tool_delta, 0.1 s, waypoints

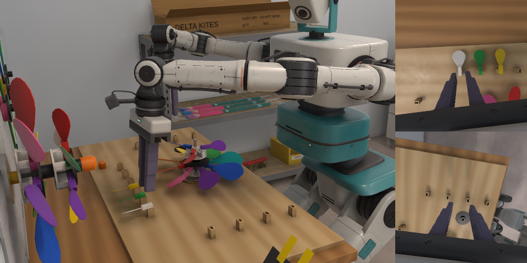R -118 413 1400, 0 100 0, 92 0 40, 40. L -135 437 913, -11 99 -6, -48 0 88, 22. Base. Camera 533, -1 33 95, 100 4 0

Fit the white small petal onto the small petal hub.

R500500500500499500500 L504497526498501511500 B500500500
